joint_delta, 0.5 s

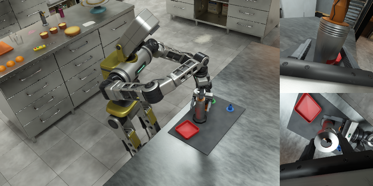R joints 108 8 -88 74 -74 99 -149, 462 10 221, 0 0 -100, -58 81 0, 58. L joints 43 41 -58 97 -45 35 -80, 468 3 102, 17 -98 -9, -98 -17 1, 79. Torso joints 436. Base. Camera 825 -1008 1157, -45 61 -65, 85 51 -12

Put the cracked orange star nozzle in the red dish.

R530679495663530512581490 L578625452590458480644500 T499 B500500500
